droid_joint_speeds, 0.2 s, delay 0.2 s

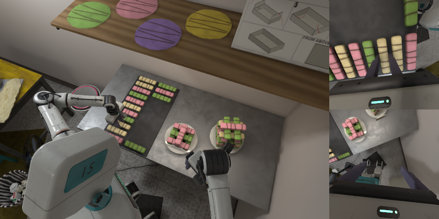R joints 140 36 -100 90 -49 109 -122, 383 -180 412, 0 0 -100, 0 -100 0, 128. L joints 58 95 -76 124 82 -73 -31, 301 420 24, 0 0 -100, -88 -47 0, 32. Torso joints 339. Base. Camera 212 -228 1175, 28 42 -86, 80 -60 -3

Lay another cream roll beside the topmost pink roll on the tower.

[0.00, 0.01, 0.00, 0.01, 0.00, 0.00, 0.00, 0.00, 0.13, 0.07, 0.20, 0.09, 0.19, -0.26, 0.00, 0.76, 0.000, 0.000, 0.000, 0.00]
